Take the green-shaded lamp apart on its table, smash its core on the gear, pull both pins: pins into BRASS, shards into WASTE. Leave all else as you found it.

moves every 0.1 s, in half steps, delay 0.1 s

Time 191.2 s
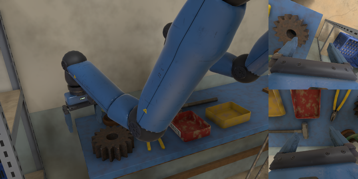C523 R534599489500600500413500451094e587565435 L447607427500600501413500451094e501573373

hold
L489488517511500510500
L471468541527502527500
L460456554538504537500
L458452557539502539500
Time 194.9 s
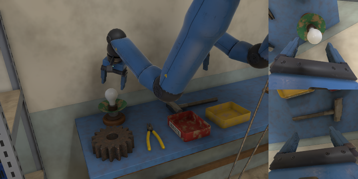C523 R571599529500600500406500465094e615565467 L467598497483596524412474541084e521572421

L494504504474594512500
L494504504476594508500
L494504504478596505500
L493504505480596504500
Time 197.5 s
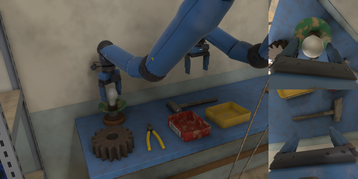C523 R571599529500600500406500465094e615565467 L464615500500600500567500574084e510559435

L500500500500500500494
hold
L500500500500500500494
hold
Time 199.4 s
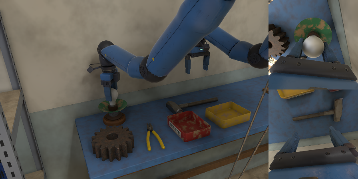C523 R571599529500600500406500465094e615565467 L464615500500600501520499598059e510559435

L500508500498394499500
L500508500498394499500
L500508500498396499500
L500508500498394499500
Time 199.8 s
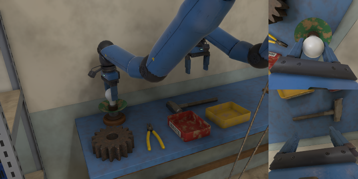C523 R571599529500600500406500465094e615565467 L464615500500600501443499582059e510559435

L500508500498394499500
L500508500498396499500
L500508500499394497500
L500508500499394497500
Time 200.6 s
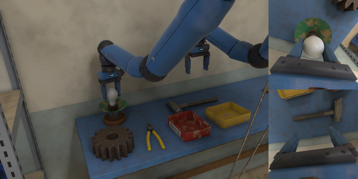C523 R571599529500600500406500465094e615565467 L464614500499600500420500440059e511559435

L500508500501394498500
L500508500501396498500
L500508500501396498500
L500508500500394500500
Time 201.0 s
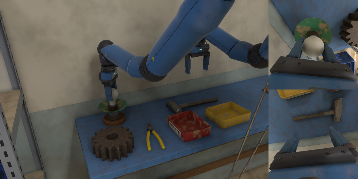C523 R571599529500600500406500465094e615565467 L464614500500600500488500401059e510559435

L500508500500394500500
L500506500500394500500
L500504500500396500500
L500502500500396500500
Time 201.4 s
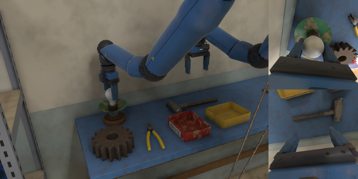C523 R571599529500600500406500465094e615565467 L464614500500600500563500423059e510559435

L500500500500402500510
L500500500500438500500
hold
hold
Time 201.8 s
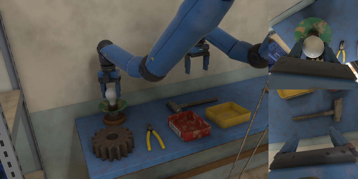C523 R571599529500600500406500465094e615565467 L464614500501600500597499478061e510559435

L500498500499508502500
L500498500500544500500
L500498500500584500500
L500498500502600501500
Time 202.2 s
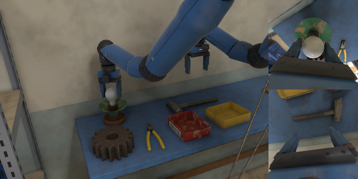C523 R571599529500600500406500465094e615565467 L464614500500600500594500465069e510559435

L500500500500604500500
L501500498500604500500
L500500500501604498500
L500500500501604498500
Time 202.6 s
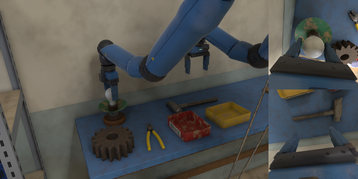C523 R571599529500600500406500465094e615564467 L464614500500600500540500408069e511559435

L500498500500604500500
L501500498500604500500
L501500498500604500500
L500500500500604500500
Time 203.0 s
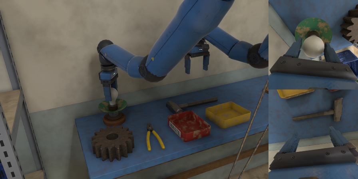C523 R571599529500600500406500465094e615565467 L464614500500600500462500407069e510559435

L500498500500604500500
L500498500500604500500
L500500500500604500500
L500500500500604500500
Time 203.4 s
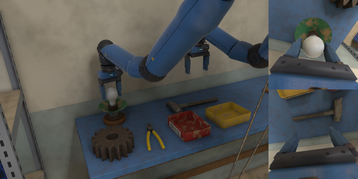C523 R571599529500600500406500465094e615565467 L464614500500600500407500463069e510559435

L501500498500602500500
L501498498500604500500
L500498500500604500500
L500500500500604500500
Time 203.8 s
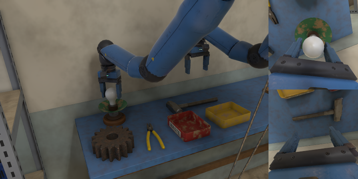C523 R571599529500600500406500465094e615565467 L464614500500600500409500542069e510559435

L500500500500604500500
L500500500500604500500
L500498500500602500500
L501498498501604498500
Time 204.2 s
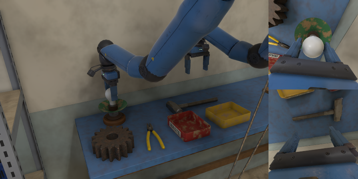C523 R571599529500600500406500465094e615565467 L463614500500600500467500594069e510559435

L501500498501604498500
L500500500500602500500
L500500500500596500494
L500498500500560500500
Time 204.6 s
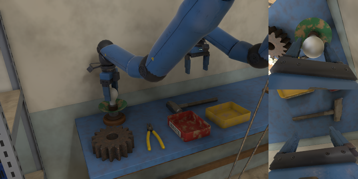C523 R571599529500600500406500465094e615565467 L464614500500600500545500589069e510559435

L500498500500520500500
hold
L501500498500500500494
hold
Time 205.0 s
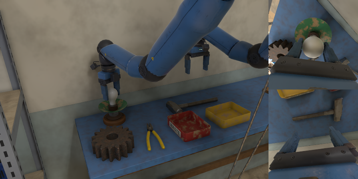C523 R571599529500600500406500465094e615565467 L464614500500600500567500574063e510559435

L500500500500500500494
hold
L501500498500500500494
hold
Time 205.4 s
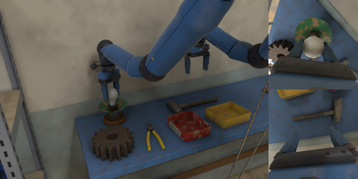C523 R571599529500600500406500465094e615565467 L463614500500600500567500574059e510559435

hold
L500504500
L500508500500492500500
L501508498500454500500
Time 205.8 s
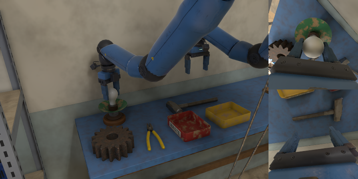C523 R571599529500600500406500465094e615564467 L463614500500600500567500575059e510559435

L500508500500416500500
L500508500500400500500
L502508501500396500500
L502508501500394500500
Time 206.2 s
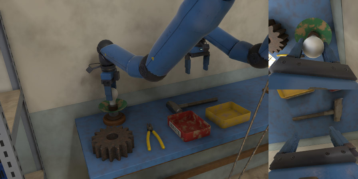C523 R571599529500600500406500465094e615564467 L463614500500600500510500599059e510559435

L502508501500394500500
L500508500500394500500
L500508500500396500500
L502508501500394500500
